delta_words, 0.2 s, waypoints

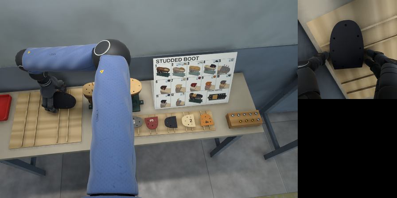R -477 1091 556, -1 100 0, -31 -1 -95, 110, tips 0 -67 177, 15 65 178, -15 66 178. Base. Camera 1898, 2 89 46, 100 -2 0

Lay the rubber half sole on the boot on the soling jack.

R down 1 tipaway 0 close 14t500508500i500496500m500496500 B500501500
